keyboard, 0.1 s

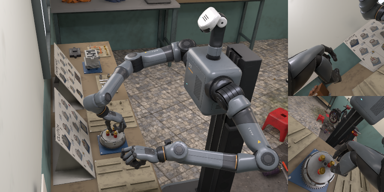R -107 1047 1257, 1 100 0, 97 0 23, 24, tips 17 26 124, 25 67 125, 6 67 124, -13 40 67. L -34 956 936, -65 75 -4, 75 66 5, 13, tips 17 -26 108, 26 -67 110, 6 -44 75, -13 -40 67. Base. Camera 1154, 2 55 83, 100 -4 0

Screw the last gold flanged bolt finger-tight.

R> f2 w1 l1 x1 thumb 0 1 0 index 0 -2 0 middle 0 -1 0
